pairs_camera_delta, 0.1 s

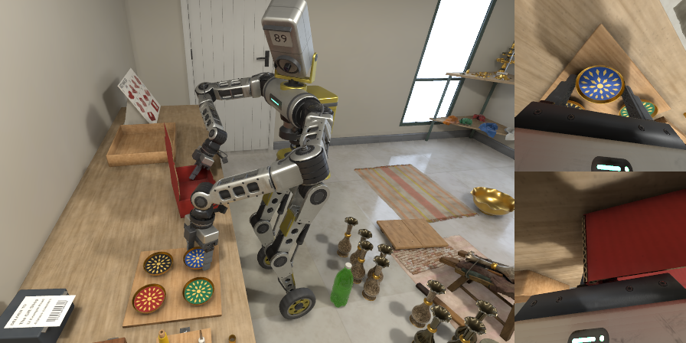R -280 17 1244, -57 78 25, 37 51 -77, 9. L -176 251 863, -17 89 42, 64 42 -64, 83. Base. Camera 706, 3 -85 -53

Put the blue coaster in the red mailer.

R: position x=+1 y=+5 z=+4 rotation rx=+0.6 ry=-0.5 rz=+1.0 grip=-2 | L: position x=-3 y=-46 z=-9 rotation rx=-0.5 ry=+1.5 rz=+1.3 grip=-8 | base forward=+0 left=+0 turn_left=+0.0
